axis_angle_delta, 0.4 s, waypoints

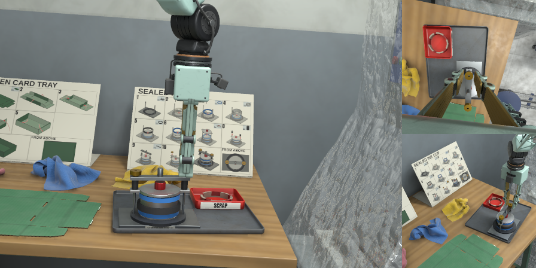R 660 -592 146, 1 0 -100, -100 -4 -1, 35. Camera -554 -596 451, 98 -2 -18, -1 -100 7

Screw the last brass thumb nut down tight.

position: 0.0 0.0 0.0; rotation: 0.00 0.00 1.00 26.4; gripper: 1.9
